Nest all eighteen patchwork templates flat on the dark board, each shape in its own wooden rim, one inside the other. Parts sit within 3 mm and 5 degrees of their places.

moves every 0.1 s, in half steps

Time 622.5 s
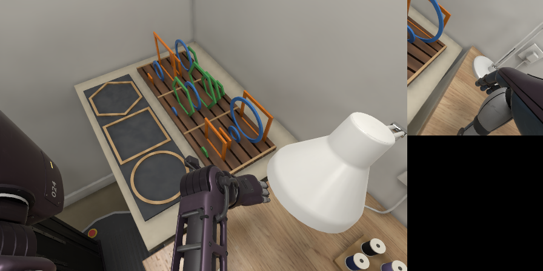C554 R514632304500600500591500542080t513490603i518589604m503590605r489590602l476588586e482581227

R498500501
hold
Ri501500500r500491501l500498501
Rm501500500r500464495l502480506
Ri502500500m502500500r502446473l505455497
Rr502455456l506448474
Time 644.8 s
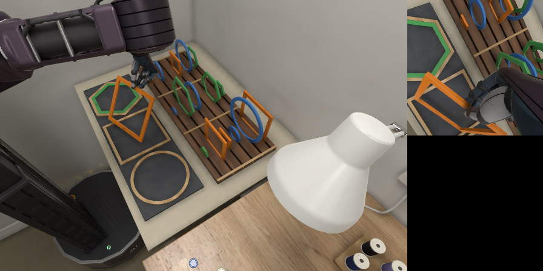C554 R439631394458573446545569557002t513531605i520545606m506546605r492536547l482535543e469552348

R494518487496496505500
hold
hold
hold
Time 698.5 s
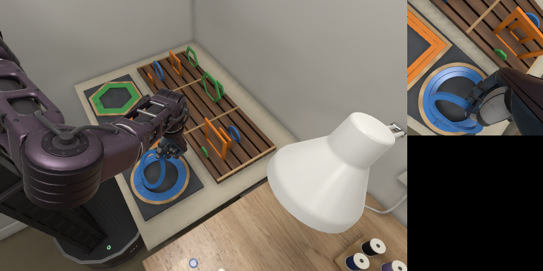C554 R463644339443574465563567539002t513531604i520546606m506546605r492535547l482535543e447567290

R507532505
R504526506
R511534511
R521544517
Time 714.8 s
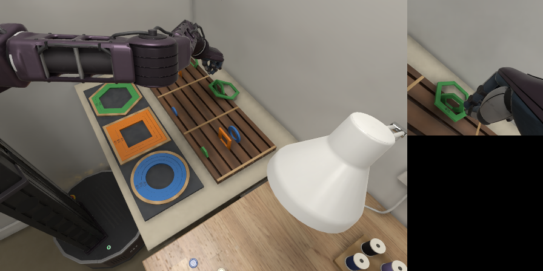C554 R499637421500600501585500553000t512534604i520539604m505542605r492535550l482534546e469568346

hold
Rt501503499i501504501
Rt500494501i502512503m499496496
Rt500480503i500530504m499490481r500500502l500500501
Rt498465502i495543501m500491466r500499503
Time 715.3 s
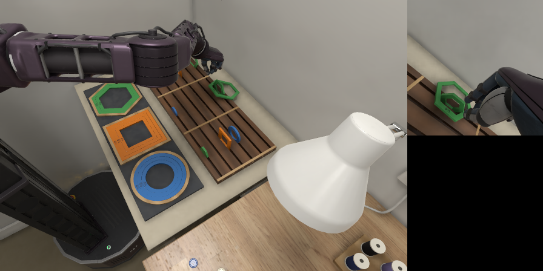C554 R499637421500600501585500553008t512524606i521555608m504534593r492535551l482534546e469568346

Rt500463499i493540497m501499464r500499504l500499502
Rt502474497r500499503l500499502
Rt502485496i496513496l500499502
Rt501493498m500502497r500500501
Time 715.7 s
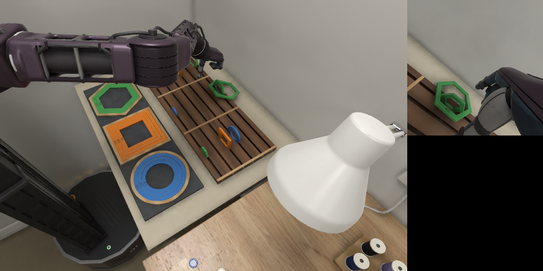C554 R499637421500600501585500553054t513493604i514585605m505536564r492534555l482532548e469568346

Rl500500501
Rl500500501
hold
Rl500500501
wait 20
R487516495
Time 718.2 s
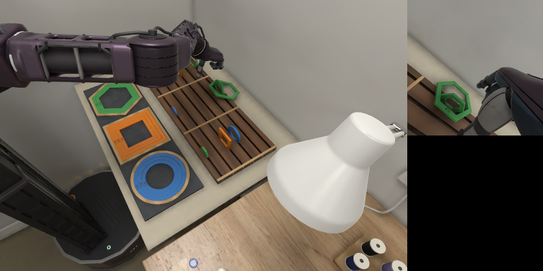C554 R499637421500600501585500553060t513489603i513588604m505537562r492534555l482532550e469568346

R478538489497500501500
R469568486497500503500
R469590486496500505500
R476594491496502505500e493542519
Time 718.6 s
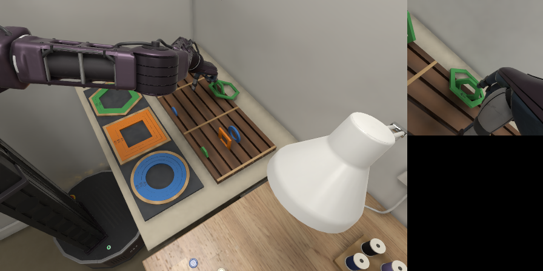C554 R494652418497600498585503552060t513489603i513588604m505537562r492534555l482532550e469575346

R485578494497502503500
R490552498499500502500
R493532495
R493518495500500500500
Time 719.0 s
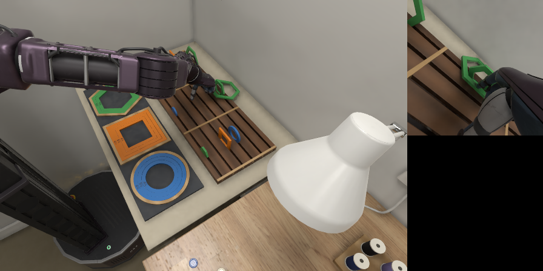C554 R493662418496600497585505552060t513489603i513588604m505537562r492534555l482532550e468580350

R493512495
R494506500
R496502500
hold
